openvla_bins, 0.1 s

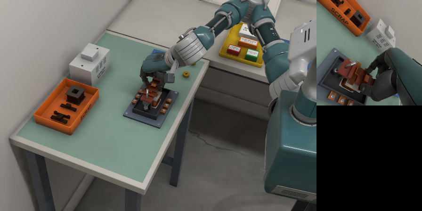R -15 -69 1314, -1 58 82, -91 -34 23, 14, tips 15 27 124, 15 68 126, 6 43 68, -10 42 60, -22 40 55. Base. Camera 977, 7 -70 -71

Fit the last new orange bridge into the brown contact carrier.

128 128 128 128 128 128 44 128 128 128 128 127 128 128 127 129 128 128 129 127 129 128 128 128 128
